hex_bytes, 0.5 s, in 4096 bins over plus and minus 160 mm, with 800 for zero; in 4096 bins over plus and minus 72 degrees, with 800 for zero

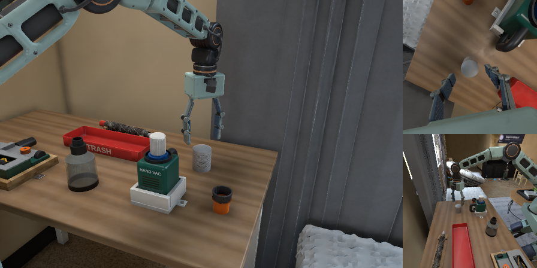R 14 337 797, 0 100 1, -89 0 -45, 86. Base. Camera 448, 1 39 92, 100 -3 0

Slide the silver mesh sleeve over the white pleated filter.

82D805A0F7FF801890616800800800
